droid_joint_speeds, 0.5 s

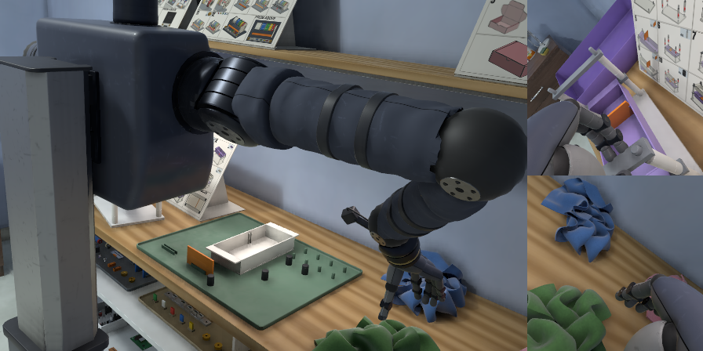R joints 51 95 -96 129 13 -42 88, 359 -403 152, 0 0 -100, 98 -19 0, 96, tips 15 -12 123, 21 106 124, 4 106 125, -13 107 122, -28 104 102. L joints 72 77 -90 113 45 -93 111, 448 475 230, -6 3 -100, -32 -95 -1, 15, tips 15 -32 124, 24 -62 125, 6 -62 125, -10 -43 56, -22 -42 50. Torso joints 830. Base. Camera -450 -694 653, 74 60 -31, 65 -76 8

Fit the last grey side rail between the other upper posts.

[0.00, 0.00, 0.00, 0.00, 0.00, 0.00, 0.00, 0.00, 0.000, 0.000, 0.000, 0.000, 0.000, 0.000, 0.000, 0.000, 0.000, 0.000, 0.000, 0.000, 0.000, 0.000, 0.000, -0.05, -0.02, -0.02, -0.03, -0.03, 0.05, 0.03, 1.00, 0.000, 0.000, 0.000, 0.000, 0.000, 0.000, 0.000, 0.000, 0.000, 0.000, 0.000, 0.000, 0.000, 0.000, 0.000, 0.000, 0.000, 0.000, 0.000]
